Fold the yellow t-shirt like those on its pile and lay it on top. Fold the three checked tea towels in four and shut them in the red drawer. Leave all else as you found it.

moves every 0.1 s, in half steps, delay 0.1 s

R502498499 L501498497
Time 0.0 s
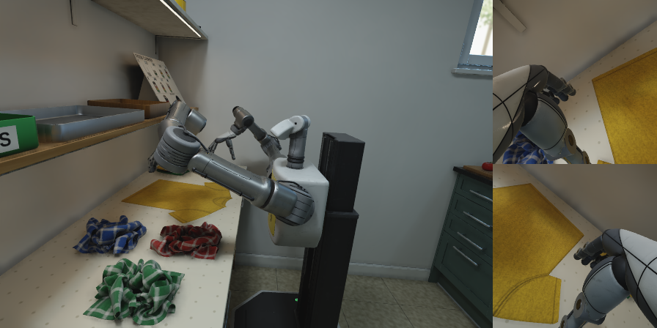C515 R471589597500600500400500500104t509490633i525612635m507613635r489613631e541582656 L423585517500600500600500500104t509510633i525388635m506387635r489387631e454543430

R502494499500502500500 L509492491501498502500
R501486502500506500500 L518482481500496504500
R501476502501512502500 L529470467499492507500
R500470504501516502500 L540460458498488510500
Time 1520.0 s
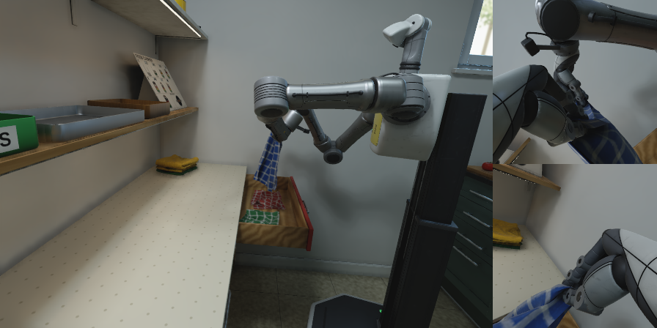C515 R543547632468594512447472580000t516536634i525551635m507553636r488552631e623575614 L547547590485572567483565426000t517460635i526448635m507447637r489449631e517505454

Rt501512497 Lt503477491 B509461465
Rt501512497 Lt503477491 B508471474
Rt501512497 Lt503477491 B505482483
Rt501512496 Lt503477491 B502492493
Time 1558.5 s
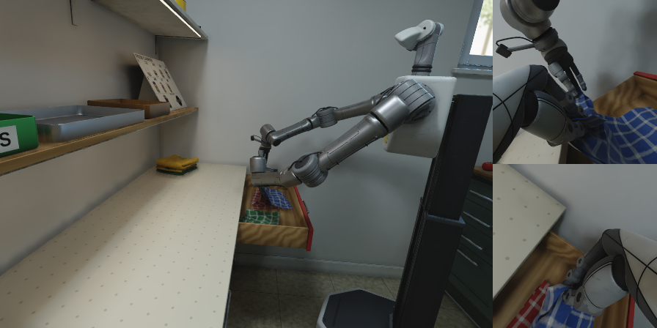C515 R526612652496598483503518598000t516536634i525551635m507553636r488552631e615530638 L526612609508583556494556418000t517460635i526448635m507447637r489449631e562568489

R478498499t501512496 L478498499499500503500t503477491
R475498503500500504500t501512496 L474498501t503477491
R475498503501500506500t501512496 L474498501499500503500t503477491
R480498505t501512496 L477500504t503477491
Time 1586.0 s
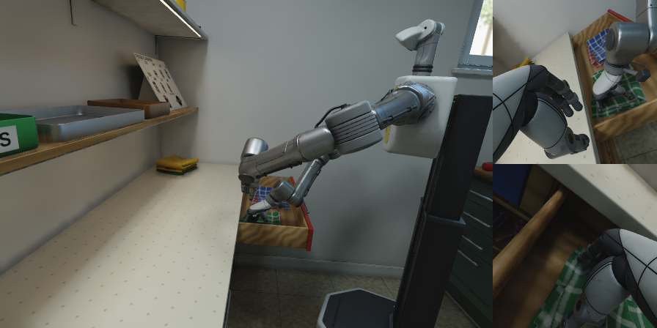C515 R518656532500600500401501512073t509490633i517612634m507547580r489544571e606560575 L508596492499599511510511401036t514475634i525423636m506423635r489423631e561517402

Rt500498499i500499500
R503498501t501505502
R503500501t501507503
Ri500504499
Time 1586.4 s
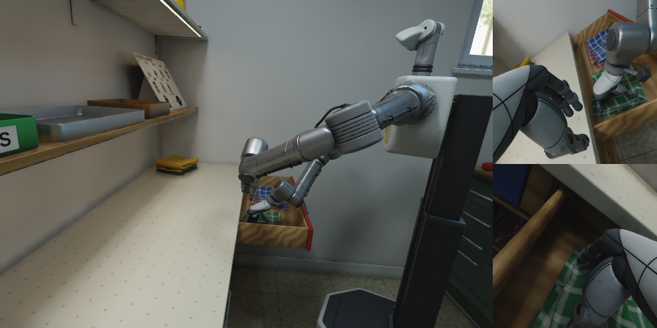C515 R518656533500600500401500512078t508484631i517609635m507547580r489544571e606560575 L508596492499599511510511401036t514475634i525423636m506423635r489423631e561517402

R504500500t501504501
Ri500505498
Rt501504502
hold
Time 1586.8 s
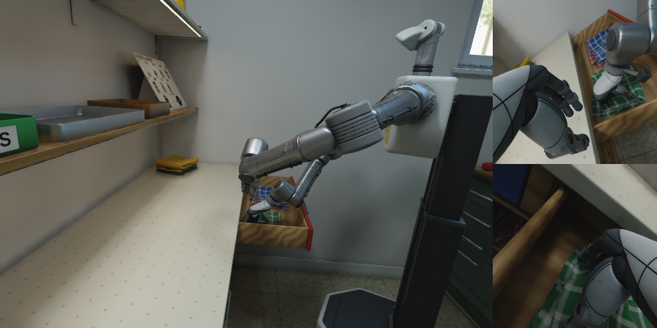C515 R518656532500600500401500512076t508488632i517612634m507547580r489544571e606560575 L509596492499599511510511401036t514475634i525423636m506423635r489423631e561517402

hold
Rt501505502
hold
hold
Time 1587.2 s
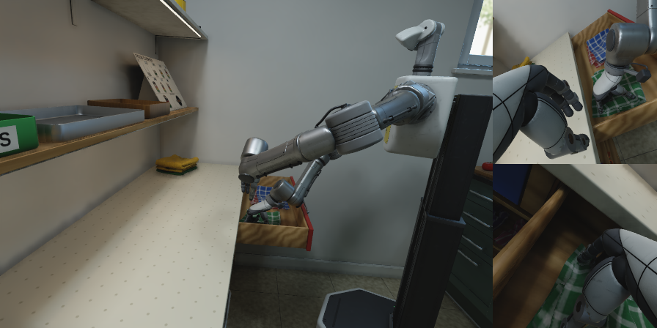C515 R518656532500600500401500512074t509488632i517611635m507547580r489544571e606560574 L508596492499599511510511401036t514475634i525423636m506423635r489423631e561517402

R503498501i500504498
Ri499504498
Ri499505498
Rt500504501
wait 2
R503488501i500501500
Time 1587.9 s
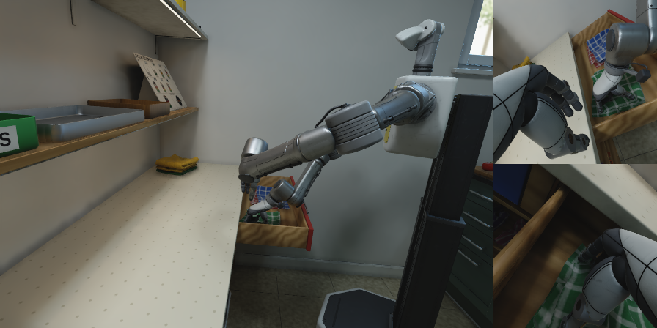C515 R518656532501600500401501512073t509490633i516613634m507547580r489544571e606560575 L508596492499599511510511401036t514475634i525423636m506423635r489423631e561517402

R505476502i501500500
R510466502t500501500
R514460502t500497499
R527458505
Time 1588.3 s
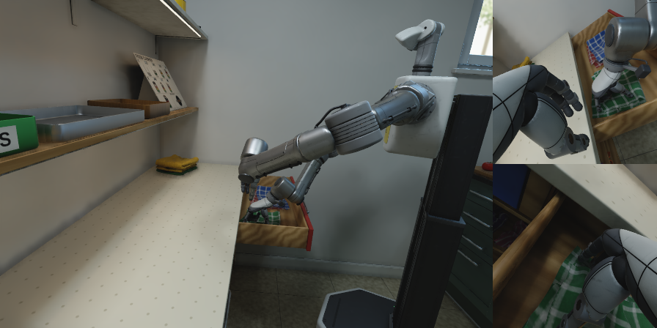C515 R519652533500600500401500513070t509494634i516613634m507547580r489544571e605558580 L508596492499599511510511401036t514475634i525423636m506423635r489423631e561517402

R540460506
R544464509e498482554
R541468512500498500500t500499500e498482549
R536470517500496500500e502484548
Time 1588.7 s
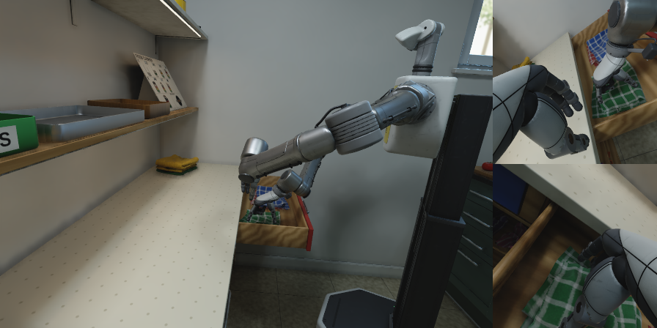C515 R526644534499600500401499513073t509491633i517613634m507547580r489544571e604555593 L508596492499599511510511401036t514475634i525423636m506423635r489423631e561517402

R535472519500496500500e505486546
R535472524500496500500e505486546
R537474527500496500500e509484549
R535474533501494502500e509484549
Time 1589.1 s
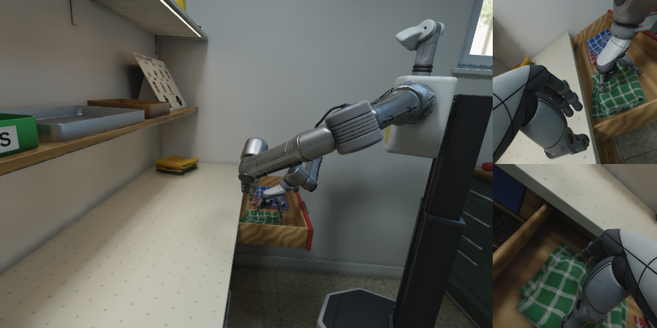C515 R533637538498600500401498510074t509490633i517613634m507547580r489544571e606552604 L508596492499599511510511401036t514475634i525423636m506423635r489423631e561517402

R533476538e512484550
R532478541500496500500e514484551
R532478542500496500500e519482551
R530480548501496502500e521482552
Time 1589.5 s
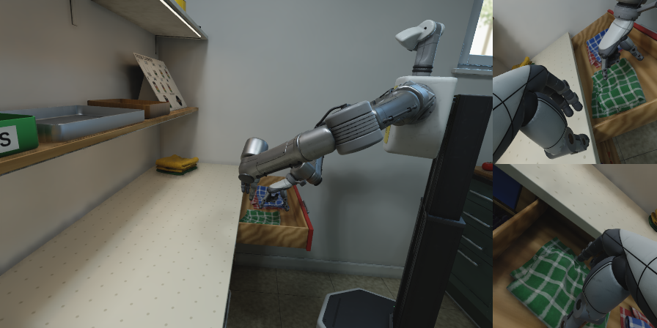C515 R540632546497600500400497507074t509490633i517613634m507547580r489544571e609549616 L508596492499599511510511401036t514475634i525423636m506423635r489423631e561517402

R529482550501496502500e523482551
R529484555500496500500e525478555
R528486557498496501500e529480553
R525488555498496501500e529482548
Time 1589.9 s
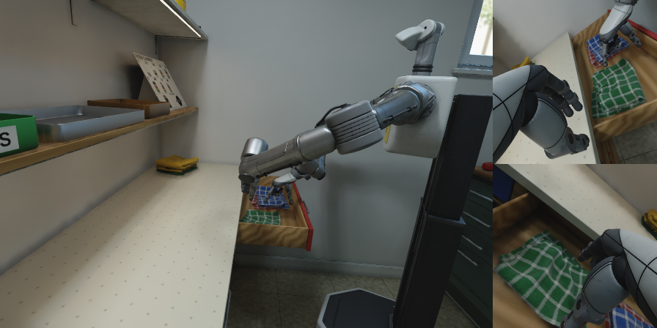C515 R546628556495600500400495504074t509490633i517613634m507547580r489544571e614545628 L508596492499599511510511401036t514475634i525423636m506423635r489423631e561517402

R521492550501496502500e525484539
R516494539
R511496528500498500500
R507498515
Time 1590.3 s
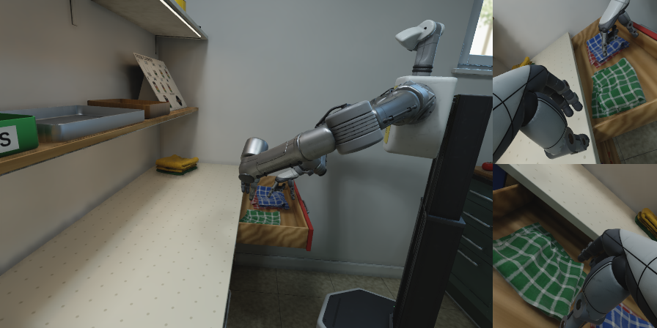C515 R550627567494600500400494501074t509490633i517613634m507547580r489544571e620541637 L508596493499599511510511401036t514475634i525423636m506423635r489423631e561517402

hold
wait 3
Rm500500501
Ri502500500m499501512r500499505
Ri505500501m498510533r499501526
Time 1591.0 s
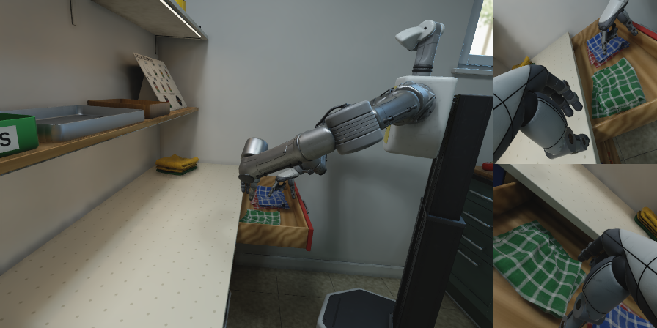C515 R550627569494600500400494500074t509490633i517613634m507547580r489544571e621541638 L508596492499599511510511401036t514475634i525423636m506423635r489423631e561517402

Ri507500501m499540549r498529553
Ri506500501m500556541r498559552
Rm502546519r500559530
Rm502525502r501540506
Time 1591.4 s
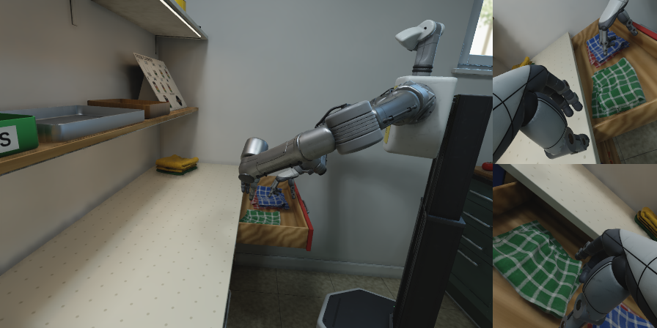C515 R550627569494600500400494500092t509490633i524613635m505583632r487570626e621541638 L508596492499599511510511401036t514475634i525423636m506423635r489423631e561517402

Rm501514499r501518499
Rr501509499
hold
L504498505t500502500i500498500m500498500r500498500
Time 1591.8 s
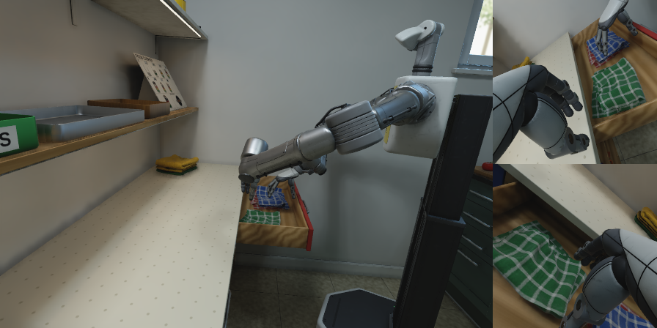C515 R550627569494600500400494500104t509490633i525613635m507612635r488611632e621541638 L508596492499599511510511401036t514475634i525423636m506423635r489423631e561517402

L507500516t499506500i500494500m500494500r500494500
L512504532499502503500t499508500i500493500m500493500r500493500
R503498501 L518510545498504505500t499506500
L520512553498504505500
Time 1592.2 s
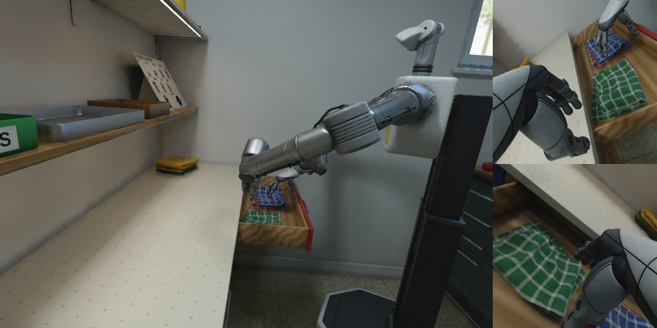C515 R550627569494600500400494500104t509490633i525613635m507613635r489613632e621541638 L509597496498599510509510401046t514480634i525418636m506418635r489417631e559518404

L522516558498504505500r500499500
L523518560498506505500
L523522560498506505500
L519522557498504505500
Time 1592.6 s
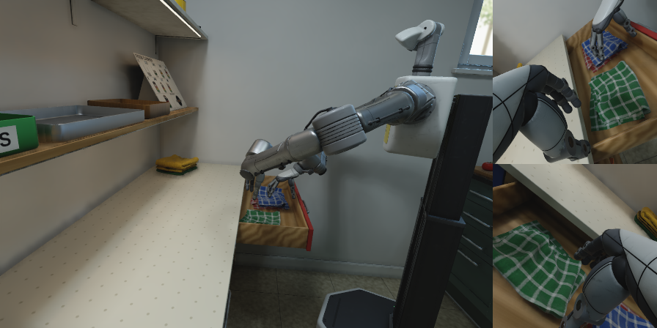C515 R550626569494600500400494500104t509490633i525613635m507613635r489613632e621541638 L513601508495599509505509401051t513483634i525416636m506416635r489415631e554521410

L520524554498504505500
L520528554498506505500
L520530553498506505500
L519528551498504505500
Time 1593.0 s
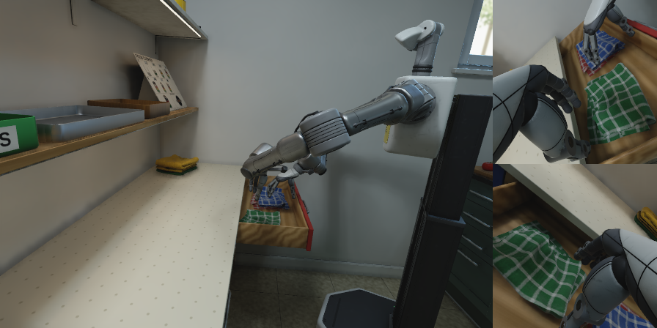C515 R550626569494600500400494500104t509490633i525613635m507613635r489613632e621541638 L517607520492599507501508400051t513483634i525416636m506416635r489415631e549524419

L519530551499504507500
L517534552497506508500
L517538552497506508500
L518544553497504508500
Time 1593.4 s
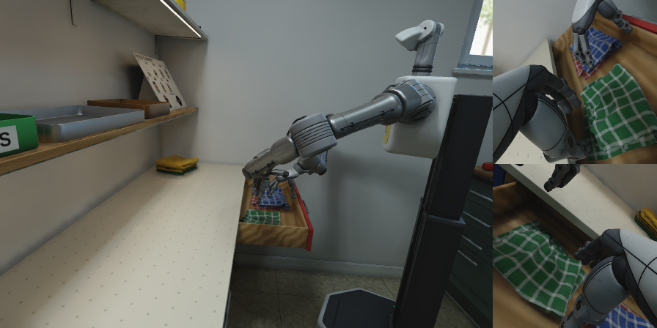C515 R550626569494600500400494500104t509490633i525613635m507613635r489613632e621541638 L520615531488599506497506400051t513483634i525416636m506416635r489415631e544528430

L519546551497504508500
L516546545497504508500
L513548538497506508500
L511552530497506508500
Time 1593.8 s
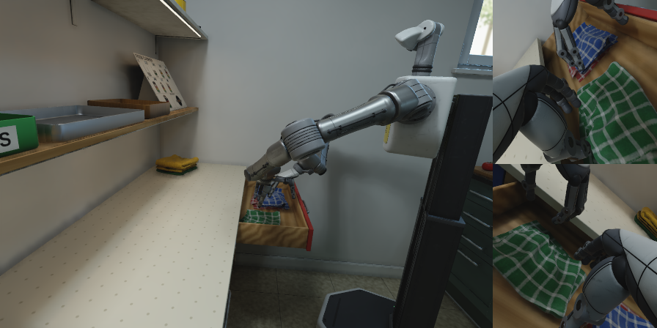C515 R550626569494600500400494500104t509490633i525613635m507613635r489613632e621541638 L523625542483598504494503400051t513483634i525416636m506416635r489415631e541533442

L509554520499504507500
L506554513500502504500
L501556506
L500556504
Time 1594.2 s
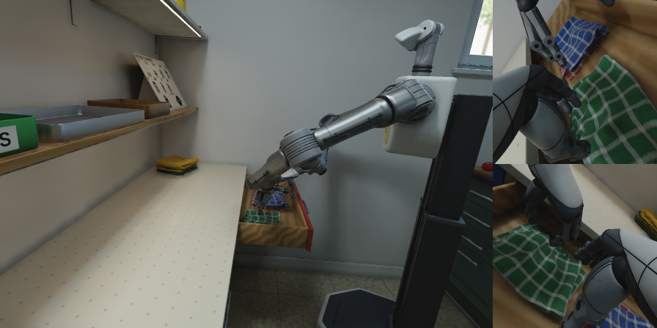C515 R550626569494600500400494500104t509490633i525613635m507613635r489613632e621541638 L524638547479598504490502401051t513483634i525416636m506416635r489415631e543542449

L499554503
L496546502
L498534501
L500520500
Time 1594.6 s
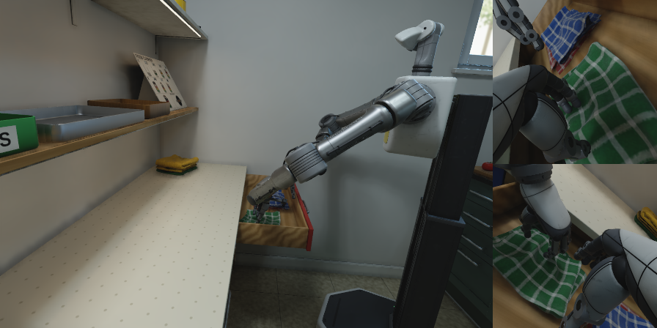C515 R550626569494600500400494500104t509490633i525613635m507613635r489613632e621541638 L523649547479598504490502401051t513483634i525416636m506416635r489415631e549553452

L502508499
hold
L502498499499500503500
hold
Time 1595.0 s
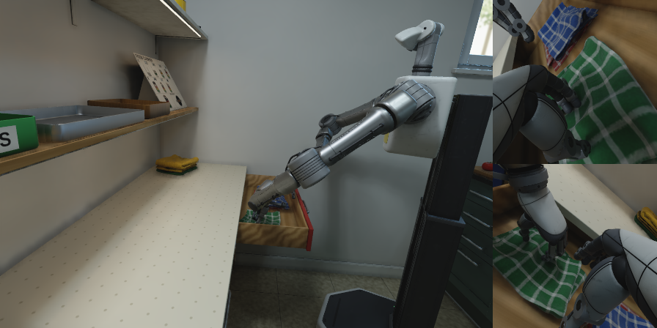C515 R550626569494600500400494500104t509490633i525613635m507613635r489613632e621541638 L522653547478598504490502401051t513483634i525416636m506416635r489415631e551557453

L503496501
hold
hold
L503498501503500497500t500498500i500502500m500502500r500502500
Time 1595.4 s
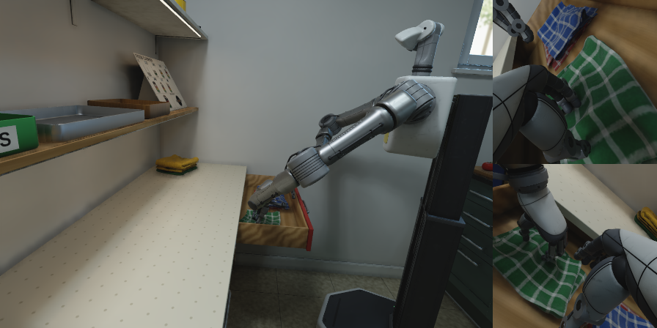C515 R550626569494600500400494500104t509490633i525613635m507613635r489613632e621541638 L522653547478597503490501401051t513483634i525416636m506416635r489415631e551556453

L502500499505500496500t501495500i500505500m500505500r500505500
L502502499505500496500t501495500i500505500m500505500
L502502499505500496500t501495500i500506500m500505500r500505500
Lt501496500i500506500m500505500r500505500
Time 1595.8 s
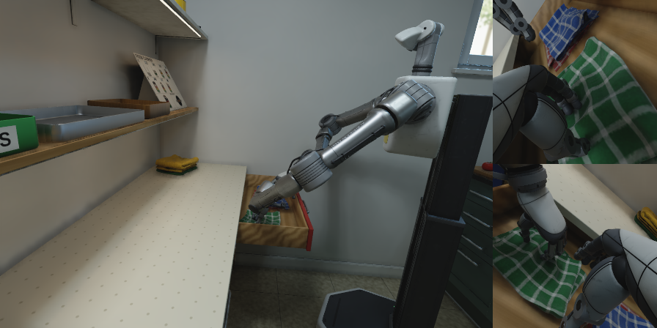C515 R550626569494600500400494500104t509490633i525613635m507613635r489613632e621541638 L522653547480598506490504401043t514479634i525420636m506420635r489419631e553559452

L502498499t501496500i500506500m500505500r500505500
Lt501496500i500506500m500505500r500505500
L503498497t501496500i500506500m500505500r500505500
Lt501496500i500506500m500505500r500505500
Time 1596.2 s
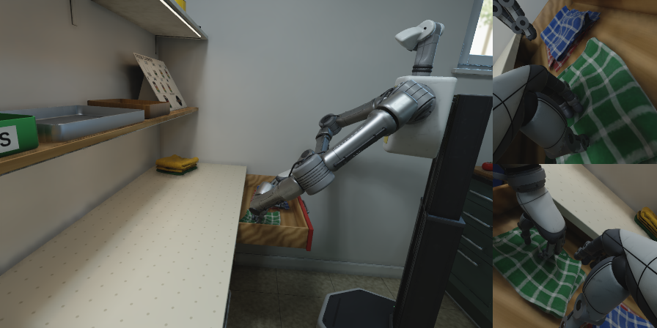C515 R550626569494600500400494500104t509490633i525613635m507613635r489613632e621541638 L522653547482598507490505401032t514475634i525427636m506426635r489425631e555561451

Lt501496500i500506500m500505500r500505500
Lt501496500i500506500m500505500r500505500
L502498499t501496500i500506500m500505500r500505500
Lt501496500i499506500m500505500r500505500
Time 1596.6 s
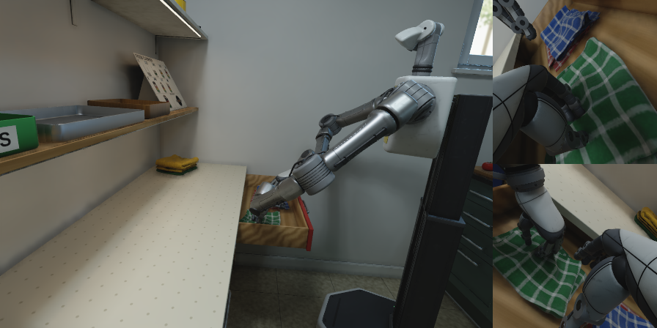C515 R550626569494600500400494500104t509490633i525613635m507613635r489613632e621541638 L522653547482598507490505401020t515470634i525435636m506432635r489432631e555561451

L504496498t501496500i499506500m500505500r500505500
L503496497t501496500i500507500m500505500r500505500
Lt501496500i500507499m500505500r500505500
Lt501496500i500507498m500505500r500505500
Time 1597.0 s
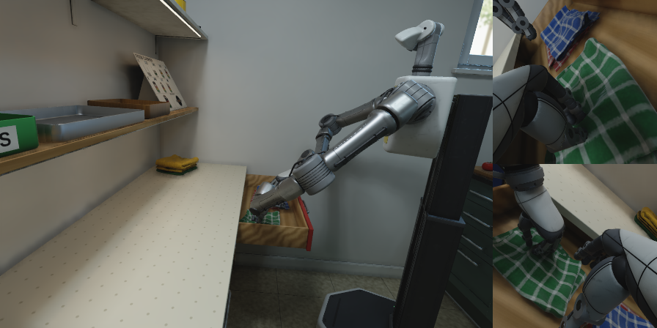C515 R550626569494600500400494500104t509490633i525613635m507613635r489613632e621541638 L522653546482598507490505401009t516465634i525442636m506439636r489438631e555561451

Lt501495500m500506499r500505500
L504498498t501495500m500506499r500505500
Lt501494500m500505500r500506500
Lt501497500i499501500m500502500
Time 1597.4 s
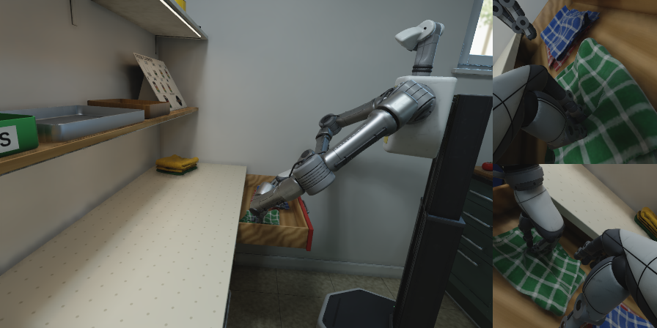C515 R550626569494600500400494500104t509490633i525613635m507613635r489613632e621541638 L522653546482598507490505401000t516462635i525447635m506445635r489444632e555561450

Lt501492498i499503499m500502499
Lt502487496i498507498m500504498
Lt502484495i498509497m500505498
Lt502485495
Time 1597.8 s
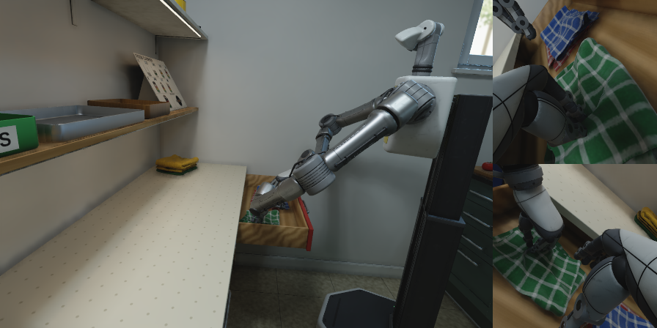C515 R550626569494600500400494500104t509490633i525613635m507613635r489613632e621541638 L522653546482598507490505401000t516462635i525446636m507445636r489448632e555561450

Lt502484495
Lt502484495m499506497
Lt502484495
Lt502484495
L500496500t502484495
L497494499t502484495
L494492501t502484495
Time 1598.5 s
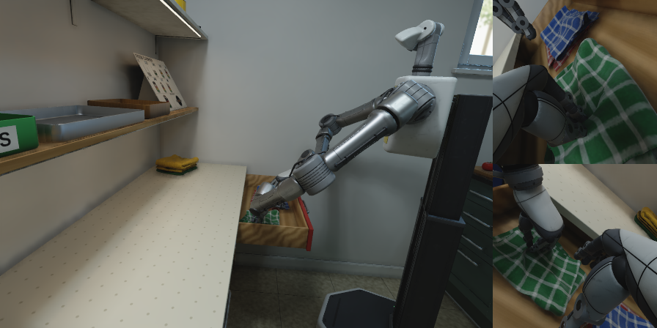C515 R550626569494600500400494500104t509490633i525613635m507613635r489613632e621541638 L522653546482598507490505401000t516462635i526447635m507445636r489448632e555561450

L494492501t502484495
L492492501t502484495
L489494501501502502500t502484495
L490496502499504503500t502484495
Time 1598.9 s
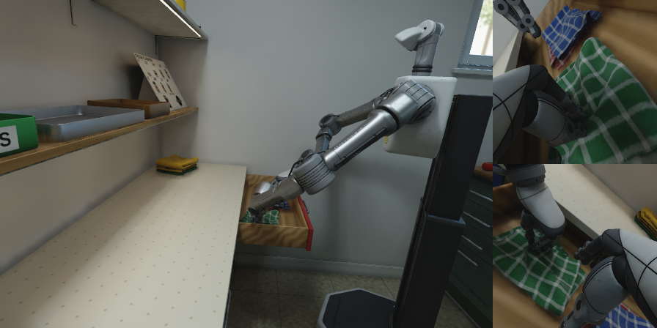C515 R550626569494600500400494500104t509490633i525613635m507613635r489613632e621541638 L520652546482598507490505401000t516462635i526447635m507445636r489448632e555560450

L492498501t502484495
L490496502499502503500t502484495
L489496501500502504500t502484495
L489496501t502484495
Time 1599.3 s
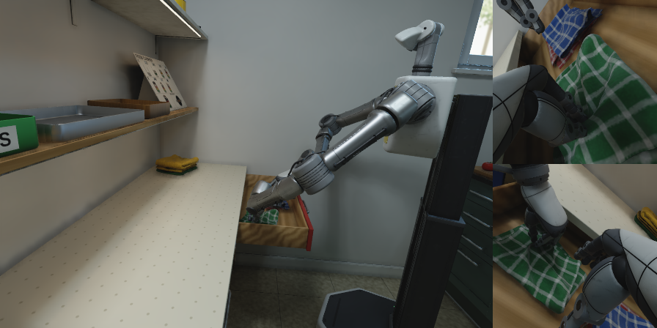C515 R550626569494600500400494500104t509490633i525613635m507613635r489613632e621541638 L518652546481598507488505401000t516462635i526447635m507445636r489448632e555561452

L490498502499502503500t502484495
L493498503t502484495
Lt502484495
L500496500t502484495
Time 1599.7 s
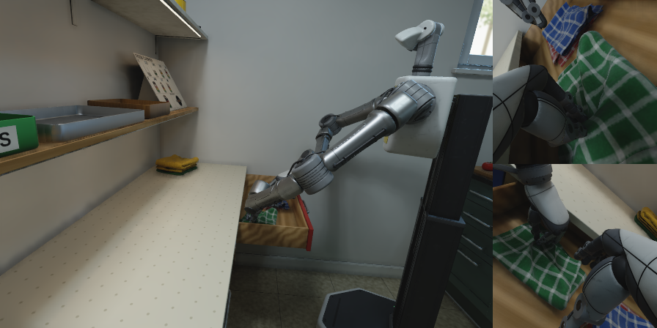C515 R550626569494600500400494500104t509490633i525613635m507613635r489613632e621541638 L515652547479597507486504401000t516462635i526447635m507445636r489448632e555561453

Lt502484495
Lt502484495
L503498501t502484495
L503500501t502485495m500505497
L503504501497500499500t500493497i499498500m500497499r500491501
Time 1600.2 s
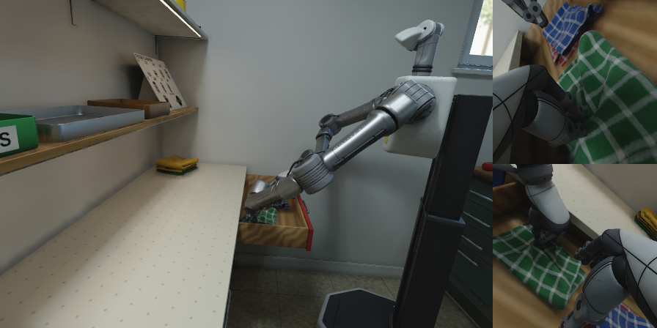C515 R550626569494600500400494500104t509490633i525613635m507613635r489613632e621541638 L515652547479597507486504401000t516462635i526447635m507445636r489448632e555561453

L503508501t498510499i502480502m500483500r500477502
L502506504497500499500t496522499i501470501m500472500r500469500
L502502505t496524500i501473500m500478500r500479499
Li498484498m500485499
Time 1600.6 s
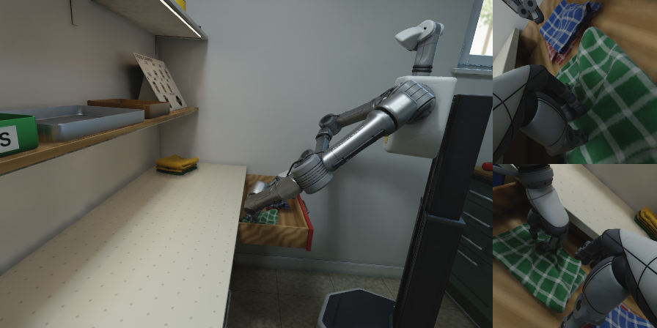C515 R550626569494600500400494500104t509490633i525613635m507613635r489613632e621541638 L515654547480598505486502401035t514475634i527424637m507424636r489422633e555562455

L502496504r500494499
L502496505
L503498507i500499500
L502498505
